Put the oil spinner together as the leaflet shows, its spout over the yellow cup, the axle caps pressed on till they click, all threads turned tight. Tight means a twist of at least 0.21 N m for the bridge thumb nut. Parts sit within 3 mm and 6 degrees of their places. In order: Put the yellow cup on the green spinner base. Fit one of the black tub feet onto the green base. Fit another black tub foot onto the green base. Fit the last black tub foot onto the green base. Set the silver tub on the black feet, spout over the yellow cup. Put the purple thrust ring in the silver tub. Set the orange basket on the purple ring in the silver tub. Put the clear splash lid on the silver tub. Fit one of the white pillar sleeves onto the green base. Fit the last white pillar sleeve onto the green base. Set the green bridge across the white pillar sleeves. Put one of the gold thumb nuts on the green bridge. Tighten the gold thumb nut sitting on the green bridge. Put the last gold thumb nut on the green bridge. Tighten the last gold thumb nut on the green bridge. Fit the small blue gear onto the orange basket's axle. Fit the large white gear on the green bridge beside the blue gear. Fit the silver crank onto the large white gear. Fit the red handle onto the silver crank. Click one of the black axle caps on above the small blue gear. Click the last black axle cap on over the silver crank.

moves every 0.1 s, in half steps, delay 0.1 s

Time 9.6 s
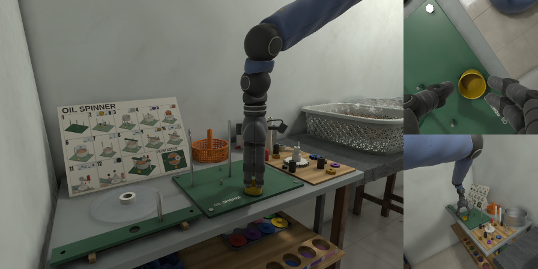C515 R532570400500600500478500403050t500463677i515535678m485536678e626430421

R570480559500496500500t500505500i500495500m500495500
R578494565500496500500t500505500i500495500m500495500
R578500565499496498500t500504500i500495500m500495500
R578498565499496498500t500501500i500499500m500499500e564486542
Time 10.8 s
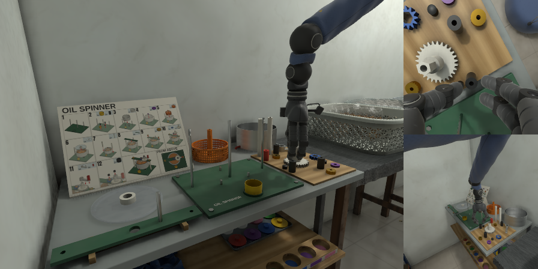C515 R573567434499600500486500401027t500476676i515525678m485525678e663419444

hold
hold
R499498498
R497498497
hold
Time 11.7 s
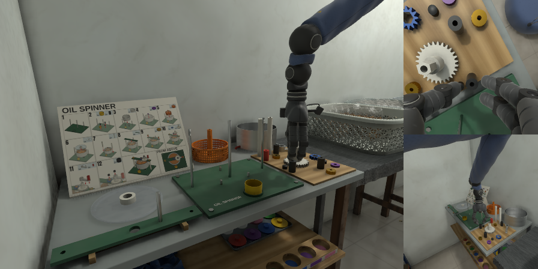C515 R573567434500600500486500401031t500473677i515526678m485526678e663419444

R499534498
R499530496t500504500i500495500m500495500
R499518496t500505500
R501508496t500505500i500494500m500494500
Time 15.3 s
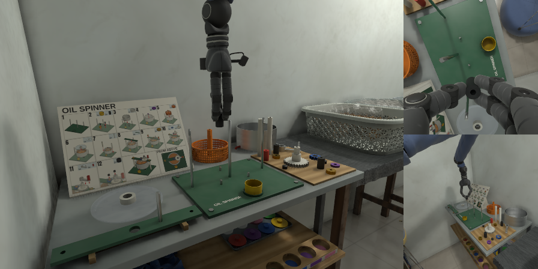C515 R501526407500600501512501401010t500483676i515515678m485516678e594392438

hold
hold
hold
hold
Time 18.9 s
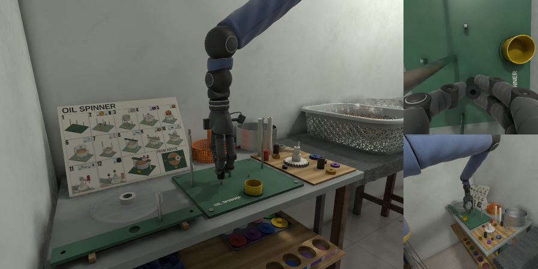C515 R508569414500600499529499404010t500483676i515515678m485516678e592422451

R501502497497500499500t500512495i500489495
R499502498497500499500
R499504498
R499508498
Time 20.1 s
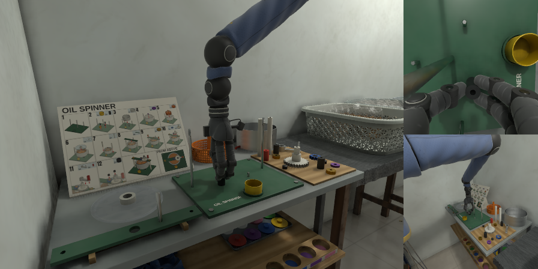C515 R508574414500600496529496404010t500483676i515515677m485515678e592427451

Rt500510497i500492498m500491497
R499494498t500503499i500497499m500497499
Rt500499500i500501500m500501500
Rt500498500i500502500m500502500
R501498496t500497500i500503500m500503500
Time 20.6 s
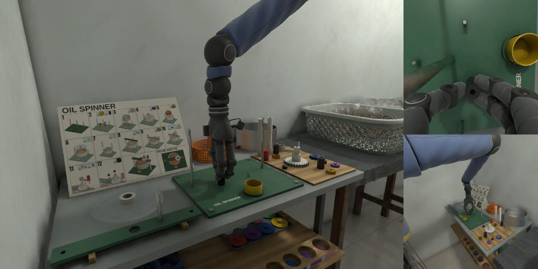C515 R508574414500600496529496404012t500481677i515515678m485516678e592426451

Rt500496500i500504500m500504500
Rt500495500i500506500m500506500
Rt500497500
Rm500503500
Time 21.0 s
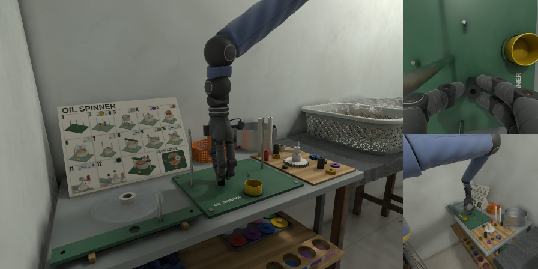C515 R508574414500600496529496404020t500477677i515520678m485520678e592426451

R501482497
R501458497i500501500e503474497
R499428498e512454498
R499404498e518442498
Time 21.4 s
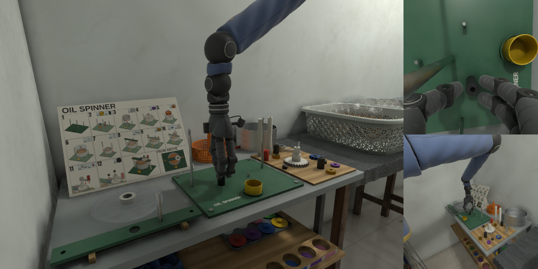C515 R509570414500600496529496404025t500476677i515523678m485523678e593423451

R501392497e520434496
R499388498
R501390496
R506392498
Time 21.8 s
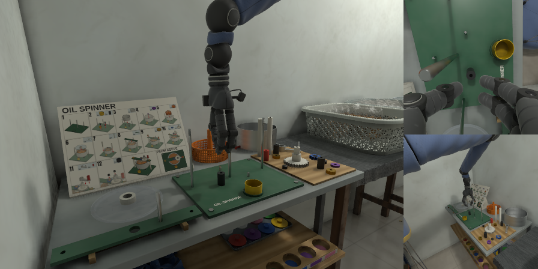C515 R509549414500600497529497404025t500476677i515523678m485523678e598409451

R520396504e538440500
R543404509e552440506
R564424515499502498500t500497500i500503500m500502500e569454517
R585454522501506497500e581474530
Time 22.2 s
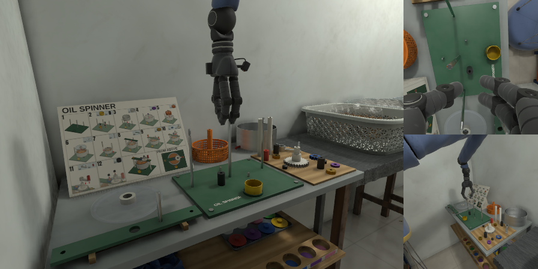C515 R513527415500600497529497404025t500476677i515523678m485523678e608395451

R599484526502508499500i500502500m500502500e585492535
R601504526502508499500e587506539
R601518526501506497500e584514538
R601522526501506497500e585516535
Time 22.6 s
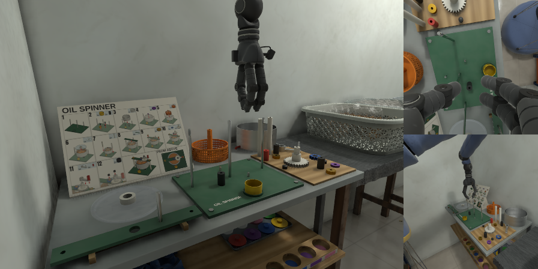C515 R536523421499600498523498403030t500473677i515526678m485525678e631392460

R600524524e587518533
R600524524502504499500e588524530
R601524526502506499500e591524527
R601524526502506499500e594524524
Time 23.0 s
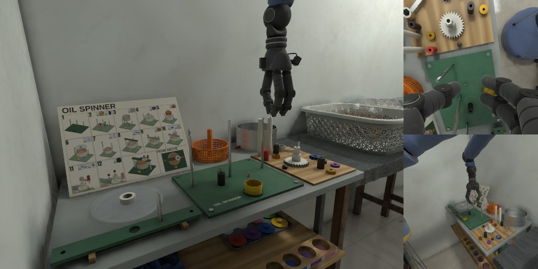C515 R555528427499600499521499402030t500473677i515526678m485525678e646395465

R601524526502506499500e597526521
R601526526502506499500e598530516
R596532523501506497500e604554523
R594542522501508497500e602578523
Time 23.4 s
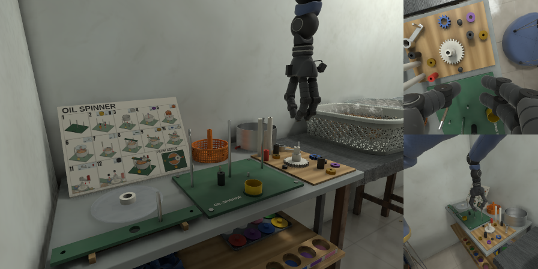C515 R579535434499600500516500401030t500473677i515526678m485525678e673403471

R585556521502508499500
R571572519
R552584512
R533594506e509556510
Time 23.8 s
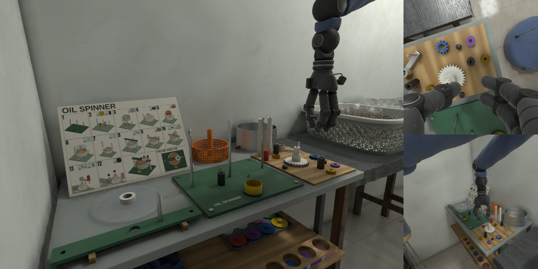C515 R597549438499600500511500401030t500473677i515526678m485526678e688418474

R520586502e499554509
R508566499e505562509
R503540497e513554506
R503516497e511528503
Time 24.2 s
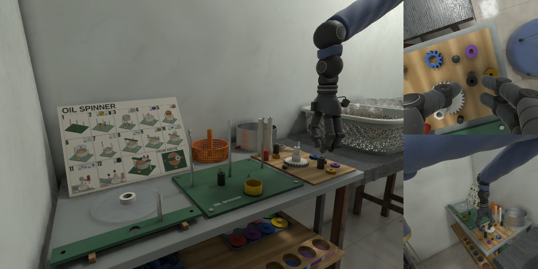C515 R600564439500600501512501401030t500473677i515526678m485526678e687426475

Re508512499
hold
hold
R499510496e507522502
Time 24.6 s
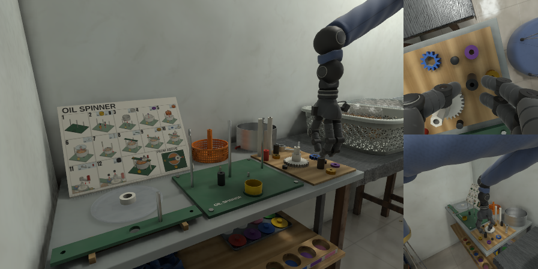C515 R600567439499600501511501401030t500473677i515526678m485526678e688430475

R499526496e509550503
R499534498e514556504
R500530500t500504500i500496500m500495500e515554501
R499516498t500505500i500495500e513536500
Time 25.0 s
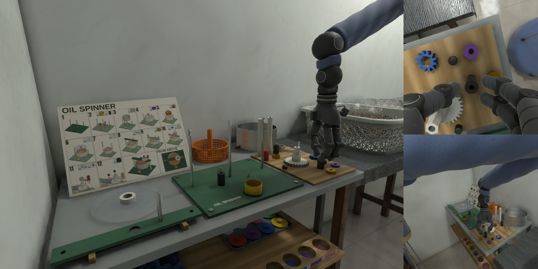C515 R600572439500600501511501401030t500473677i515526678m485526678e688437476

R501508496t500505500m500495500e508520499
Rt500505500i500495500m500495500e502502499
Rt500505500i500495500m500495500
Rt500505500i500495500m500495500
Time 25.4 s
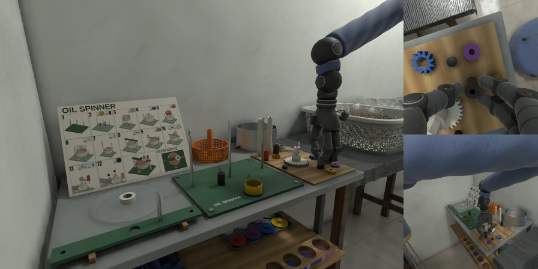C515 R600575439499600501511501401018t500479677i515520678m485519678e689441476

Rt500502500i500495500m500494500
Rt500503499i500498499m500497499
Rt500508497i500495498m500494497
R501492497t500514494i500492496m500491495
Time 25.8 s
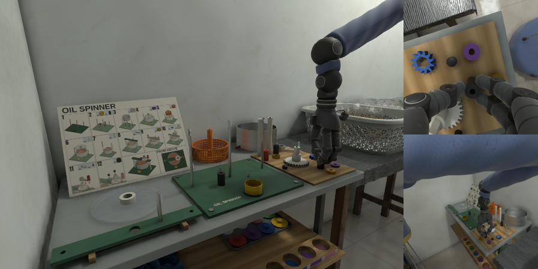C515 R600575439499600501511501401014t500481677i515517678m485517679e689441476

R501470497t500515493i500491496m500489495
R499440496t500514494i500490496m500488495
R499410496m500488496
R499394496e527452493
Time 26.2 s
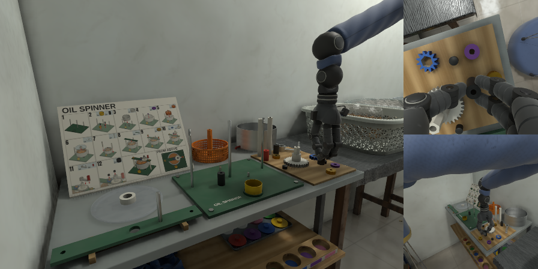C515 R600569439499600501511501401010t500484676i515516677m485517678e691439476

R499386496e522448491
R495386497e513448489
R485388499
R468390500
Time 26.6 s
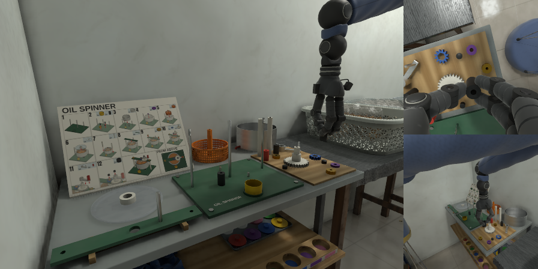C515 R600546439498600501512501401010t500484676i515516677m485517678e696428474

R446404497501504497500
R423420496501510497500e430444500
R405442498499518498500e409422492
R394462497499522498500e391408483
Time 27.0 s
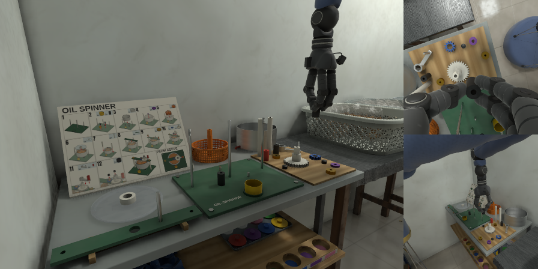C515 R586524439499600501506501400010t500484676i515516677m485517678e682412473

R392480498500522500500e391434483
R390490498500520500500e393474489
R390496498501520502500e398494491
R388498499501520502500e399500489
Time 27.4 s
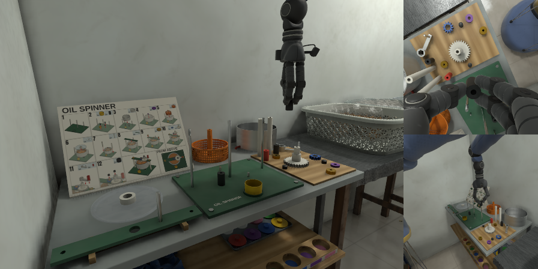C515 R566521439501600501492501400010t500484676i515516677m485517678e663402470

R389498496501518502500e403502486
R389498496501518502500e401506482
R389502496501520502500e403510479
R389510496503522501500
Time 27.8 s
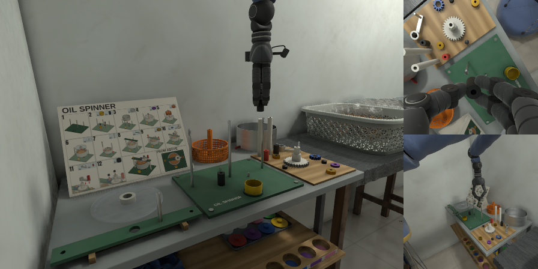C515 R542521440501600500478501402010t500484676i515516677m485517678e641401466

R394526499503522503500
R405544498501520504500
R423568498501514502500
R442588498e435560488
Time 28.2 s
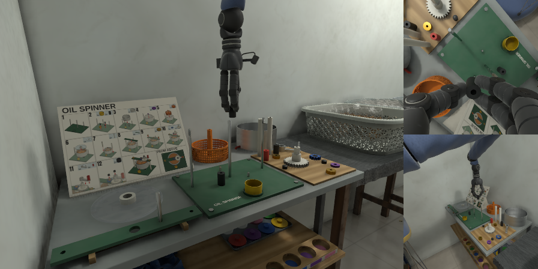C515 R519527440501600500463501407010t500484676i515516677m485517678e620407461

R466602499e454562494
R485608499e472572503
R497610499e485590511
R504606499
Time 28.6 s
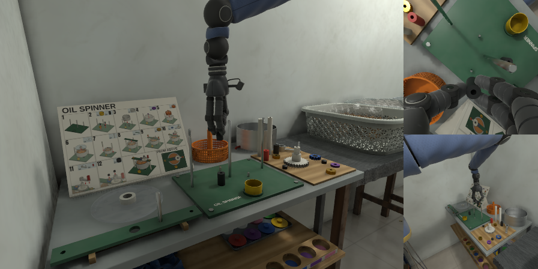C515 R510547440501600500460501408010t500484676i515516677m485517678e608419459

R504586499
R503560497
R503532495
R503512497
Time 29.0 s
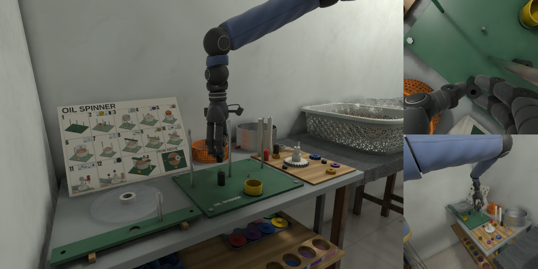C515 R510566440501600500460501408010t500484676i515516677m485517678e605433460

hold
hold
hold
R499498498
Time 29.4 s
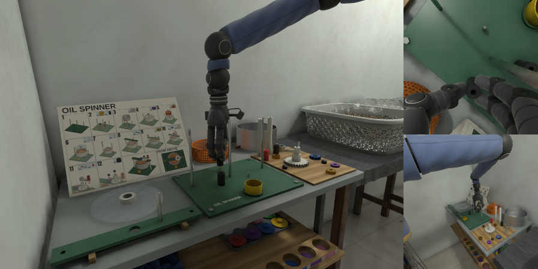C515 R510568440500600501461501408010t500484676i515516677m485517678e605434461

R499498498501500502500
R502498499499500503500
R502500499497500503500
R502500499497500503500
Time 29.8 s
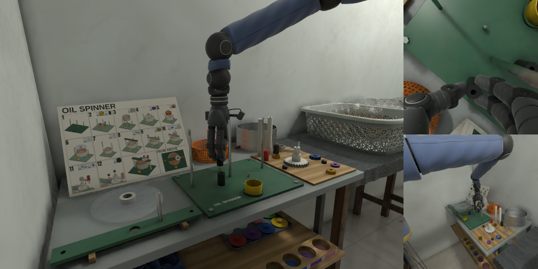C515 R510568440499600500460500408010t500484676i515516677m485517678e606435461

R502500499
R502500499496500501500
R500500500t500512495i500491497m500487495
R500502500499500503500
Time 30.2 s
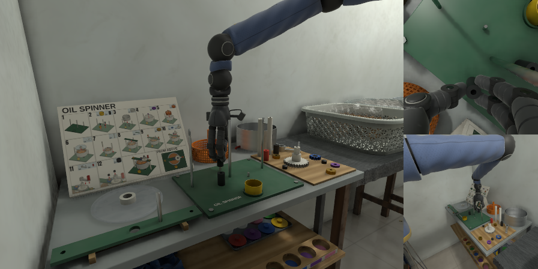C515 R511569441498600497461497408010t500484676i515516677m485517678e608436462

R501504497
R501506497
R499508498
R499508498
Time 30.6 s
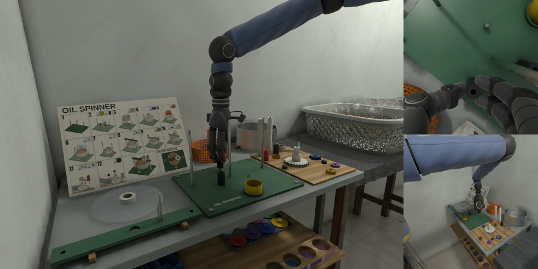C515 R510571441497600497461496408010t500483676i515516677m485516678e609437463

R501508497
R501508497
R501508497e492506496
R501506496
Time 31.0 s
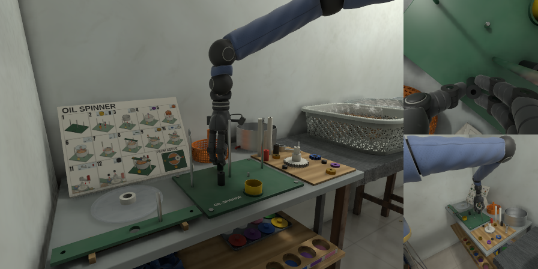C515 R510573441497600497461496408010t500483676i515516677m485516678e609439463

R499502496
hold
R501498497
hold
hold
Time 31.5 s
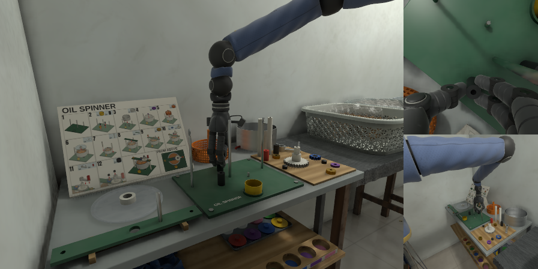C515 R510574441497600497461496408010t500483676i515516677m485516678e608439462

hold
R501496497t500506498i500495499m500493498
R501494497t500499500i500499500m500499500
Rt500499500i500501500m500502500
R499496498t500498500i500503500m500503500
